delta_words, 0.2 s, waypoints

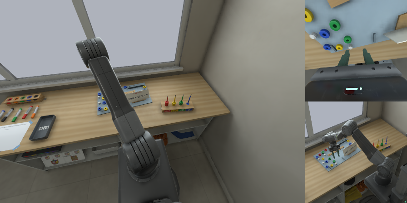R -313 682 609, 5 90 -42, 100 -1 9, 42. Base. Head -11 49. Camera 764, 0 75 66, 100 0 0

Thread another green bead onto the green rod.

R left 27 down 19 tipaway 0 B500500500
